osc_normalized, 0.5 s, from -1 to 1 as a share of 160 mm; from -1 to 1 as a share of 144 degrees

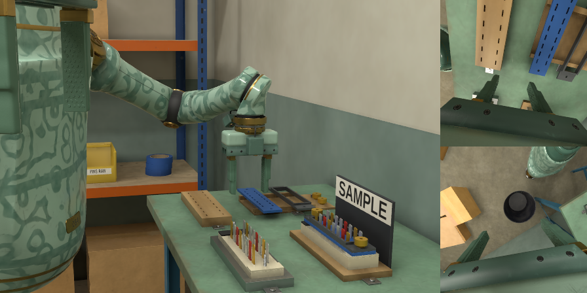R 341 -482 337, 0 0 -100, 0 100 0, 110. L 428 278 81, 0 -1 -100, 92 40 -1, 60. Base. Camera 528 -878 384, -14 97 -18, 99 14 1

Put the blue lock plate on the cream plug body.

[0.000, 0.000, 0.000, 0.000, 0.000, 0.000, -1.00, 0.067, 0.634, -0.024, 0.002, -0.002, -0.001, -0.10, 0.000, 0.000, 0.000]
